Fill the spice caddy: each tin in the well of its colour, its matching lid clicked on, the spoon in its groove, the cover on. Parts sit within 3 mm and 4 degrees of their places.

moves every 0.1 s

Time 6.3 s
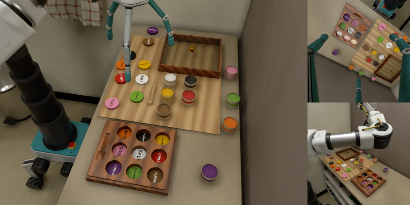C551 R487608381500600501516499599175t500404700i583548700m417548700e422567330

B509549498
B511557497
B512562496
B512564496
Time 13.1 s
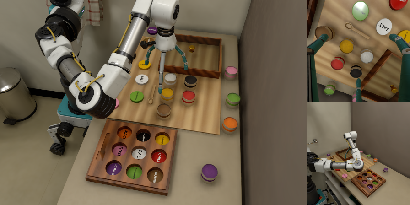C551 R508687441500600500518499598175t500404700i583548700m417548700e452654380

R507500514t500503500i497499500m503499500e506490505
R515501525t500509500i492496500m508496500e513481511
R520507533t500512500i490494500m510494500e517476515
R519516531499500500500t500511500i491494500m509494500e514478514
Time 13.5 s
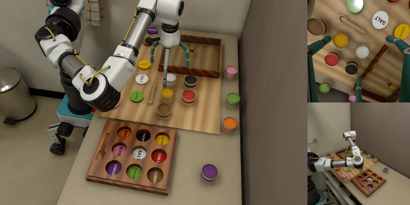C551 R512688447500600500518500598161t500413700i575544700m425544700e456649383

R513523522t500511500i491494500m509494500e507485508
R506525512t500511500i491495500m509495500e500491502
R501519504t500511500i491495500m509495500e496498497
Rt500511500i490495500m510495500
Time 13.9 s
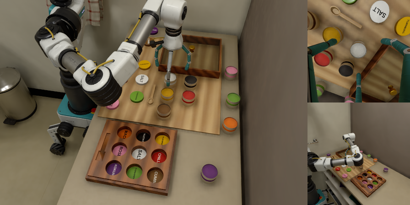C551 R516697452500600499518501598130t500430700i562536700m438536700e458644385

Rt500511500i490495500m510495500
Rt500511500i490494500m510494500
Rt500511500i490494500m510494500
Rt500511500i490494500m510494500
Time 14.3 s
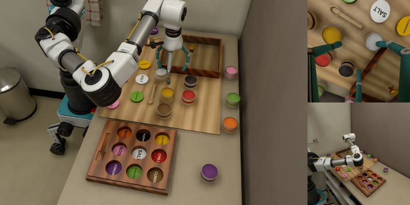C551 R516697452500600500518500598100t500444700i549528700m451528700e457644385

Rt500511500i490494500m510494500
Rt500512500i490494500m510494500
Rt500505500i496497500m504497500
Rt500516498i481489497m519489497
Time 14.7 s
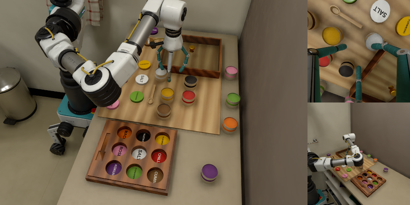C551 R516697452500600500518500598077t500456700i539523700m461523700e457644385

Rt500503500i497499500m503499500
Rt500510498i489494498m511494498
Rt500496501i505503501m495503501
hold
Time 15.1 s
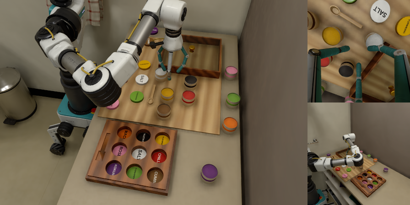C551 R516697452500600500518500598055t500465698i529517698m471517698e457644385

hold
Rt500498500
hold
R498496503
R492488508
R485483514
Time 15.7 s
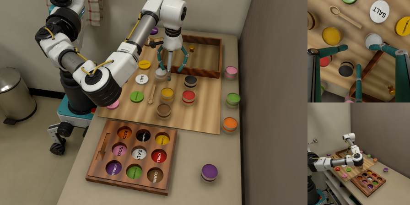C551 R516697453500600500518500598066t500460700i534520699m466520699e458644385

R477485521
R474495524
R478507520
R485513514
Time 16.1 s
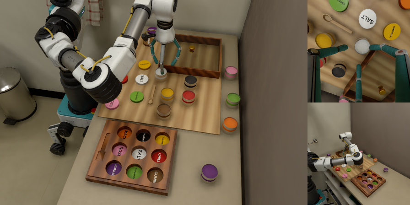C551 R508694460501600499518500598066t500460700i534520699m466520699e458642386

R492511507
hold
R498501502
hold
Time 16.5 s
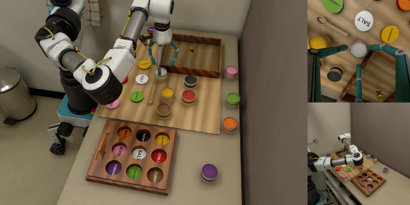C551 R506697461500600500518500598066t500460700i534520699m466520699e458643386

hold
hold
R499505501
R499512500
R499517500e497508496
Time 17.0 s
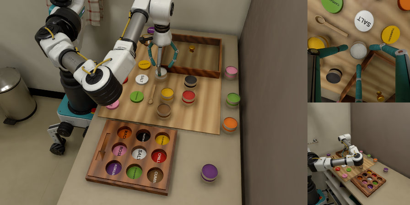C551 R505699461500600500518500598066t500460700i534520699m466520699e458644385

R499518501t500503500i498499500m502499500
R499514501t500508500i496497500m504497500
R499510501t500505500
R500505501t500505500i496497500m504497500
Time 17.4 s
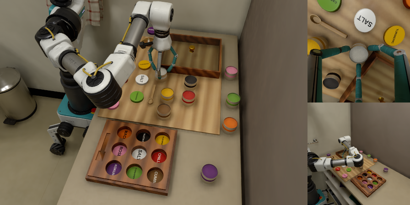C551 R506704461500600500518500598056t500466700i530517699m469517699e458646385

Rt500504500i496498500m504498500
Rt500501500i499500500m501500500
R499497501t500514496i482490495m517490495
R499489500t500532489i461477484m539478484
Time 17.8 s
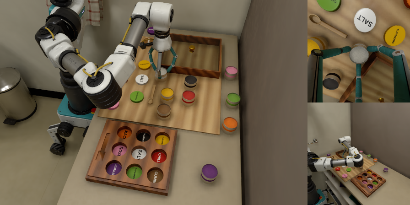C551 R506704461500600500518500598048t500470699i527516699m473515699e458646385

R498478497t500544482i447469472m553470472
R496468486t500539485i451470475m549472476
R493464473t500535488i454470478m546472478
R490469456t500533489i456470479m544473480
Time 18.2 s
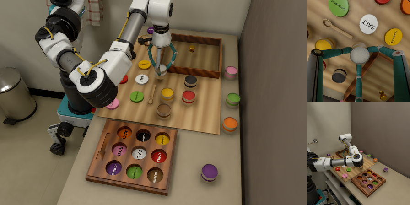C551 R504695455500600500518500598046t500473697i526517699m474516698e455643383

R487476445t500532489i457471479m543474480e457499472
R485485438t500531489i458472480m542475481e451505470
R485490435e451508473
R485495435500500501500e451512475
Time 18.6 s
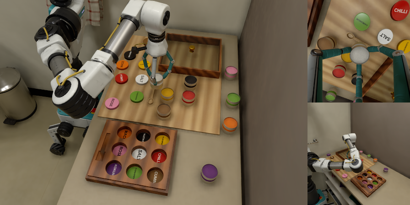C551 R500690434500600500518500598046t500472697i526517699m474516698e439644373

R485497434t500533489i456470478m544474479e451512478
R485498434i455470478m545473479
R484498434
R484498435
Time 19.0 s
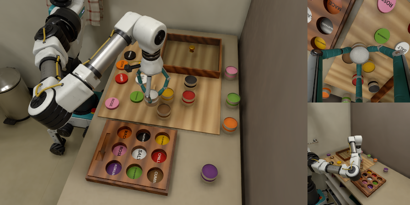C551 R495690410500600501518499598046t500472697i527517699m475516698e423648366

R485498435m544474479
R485498435i456471479m543474480
R485499435500500499500
R485500435t500532490
